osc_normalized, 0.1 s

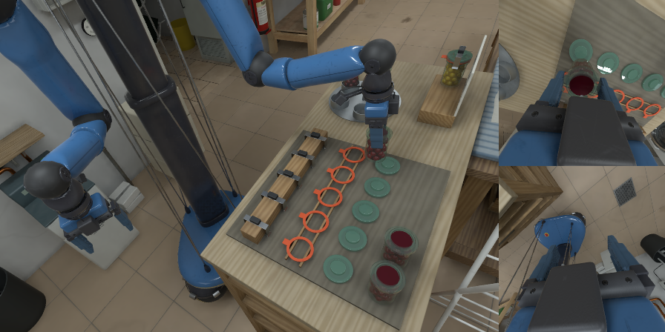R 315 -287 135, 0 0 -100, 0 -100 0, 94. L 491 441 140, 11 8 -99, 59 -81 0, 65. Base. Camera 871 -74 719, -65 23 -73, 51 84 -19

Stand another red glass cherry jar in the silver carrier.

[0.000, 0.000, 0.000, 0.000, 0.000, 0.000, -1.00, -0.141, 0.068, 0.001, -0.003, 0.004, 0.072, -0.17, 0.000, 0.000, 0.000]
